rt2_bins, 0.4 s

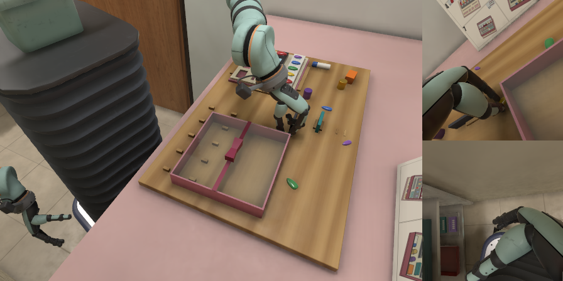R 135 -236 551, 67 57 -47, -5 -60 -80, 81, tips 13 -10 103, 18 89 104, 3 90 105. L 497 233 829, 3 -8 -100, -90 -44 1, 0, tips 13 -31 105, 13 -47 106, 5 -37 63. Base. Camera 661 -176 1255, -47 48 -74, 74 68 -2

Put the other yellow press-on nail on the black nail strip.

0 128 128 128 128 128 128 0 128 128 128 128 128 128 128 128 128 113 126 128 128 127 138 254 128 128 128 128 128 128 128 128 128 128 128 128
